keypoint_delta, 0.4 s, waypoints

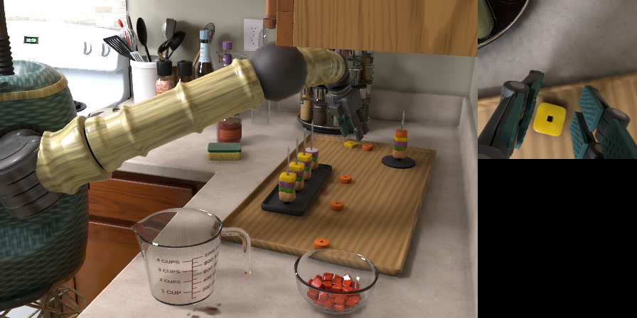R 342 517 1608, 38 86 33, 66 0 -75, 40. Base. Camera 1490, 0 36 93, 100 0 0

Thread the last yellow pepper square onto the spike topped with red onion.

R500522500 B500500500
